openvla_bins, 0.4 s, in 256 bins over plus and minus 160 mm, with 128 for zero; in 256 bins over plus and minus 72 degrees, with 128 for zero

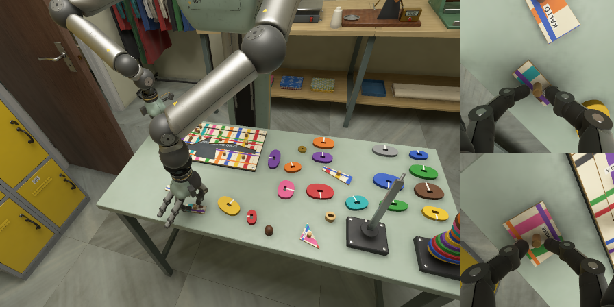R -298 -114 1088, 10 70 71, 72 44 -53, 18, tips 0 -19 145, 23 102 129, 0 16 147, -23 102 129. L -118 161 796, 10 70 71, 82 -46 34, 17, tips 0 18 145, 23 -103 129, 0 -16 147, -23 -100 131. Base. Camera 1478, -10 -70 -71

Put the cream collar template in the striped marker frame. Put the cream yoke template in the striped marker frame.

129 130 130 128 128 128 0 128 131 128 128 128 128 128 124 127 128 128 128 129 130 130 128 128 128 0 128 124 128 128 128 128 128 133 128 128 128 128 128 128 128
